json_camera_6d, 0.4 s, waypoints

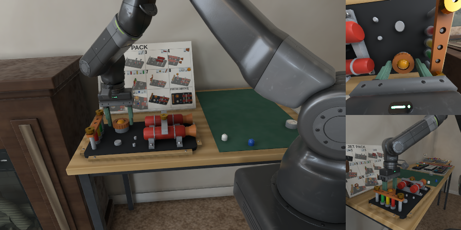R -189 24 816, 5 89 45, -100 6 -3, 66. Camera 1229, -4 -89 -45
{"arm": {"position": [-0.189, 0.024, 0.816], "rotation": [0.052, 0.453, -0.890, -0.998, 0.065, -0.026], "gripper": 0.066}}

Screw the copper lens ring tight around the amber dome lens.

{"arm": {"position": [-0.189, 0.025, 0.815], "rotation": [0.686, 0.308, -0.659, -0.727, 0.339, -0.598], "gripper": 0.066}}
